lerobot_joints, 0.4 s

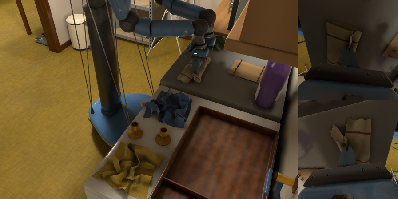R joints -17 13 84 -1 -94 -73, 508 -93 890, 5 0 -100, -100 1 -5, 2. L joints -25 17 78 -1 -93 -66, 509 24 891, 4 0 -100, 100 -1 4, 2. Torso joints 796. Base. Camera 757 -1108 1610, -33 66 -67, 89 45 0
{"right_j1.pos": -16.5, "right_j2.pos": 12.6, "right_j3.pos": 83.8, "right_j4.pos": -0.9, "right_j5.pos": -93.8, "right_j6.pos": -73.0, "right_grip.pos": 2, "left_j1.pos": -24.6, "left_j2.pos": 16.9, "left_j3.pos": 78.0, "left_j4.pos": -0.9, "left_j5.pos": -92.5, "left_j6.pos": -65.9, "left_grip.pos": 2, "t1.pos": 796.4, "forward.pos": 0.0, "left.pos": 0.0, "turn_left.pos": 0.0}

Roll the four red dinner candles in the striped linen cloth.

{"right_j1.pos": -15.6, "right_j2.pos": 16.6, "right_j3.pos": 77.4, "right_j4.pos": 0.9, "right_j5.pos": -97.3, "right_j6.pos": -73.7, "right_grip.pos": 3, "left_j1.pos": -23.4, "left_j2.pos": 21.0, "left_j3.pos": 70.9, "left_j4.pos": 1.5, "left_j5.pos": -95.3, "left_j6.pos": -67.0, "left_grip.pos": 3, "t1.pos": 796.3, "forward.pos": 0.0, "left.pos": 0.1, "turn_left.pos": 0.0}
